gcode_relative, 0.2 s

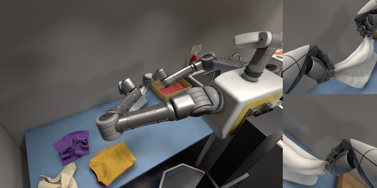R 671 177 229, 13 3 -99, 96 25 13, 1, tips 18 47 133, 25 64 136, 6 63 136, -11 55 131. L 590 387 274, 14 -1 -99, -99 4 -14, 0, tips 18 -47 132, 25 -62 135, 7 -61 134, -11 -58 132. Base. Camera -290 688 1081, 68 -33 -66, -40 -92 5

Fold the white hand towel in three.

T1 G91 G1 X-24.8 Y-2.9 Z-22.8 A-0.1 B0.3 C0.2 S0.0
T2 G91 G1 X-26.7 Y-3.7 Z-22.6 A0.3 B0.2 C-0.5 S0.0
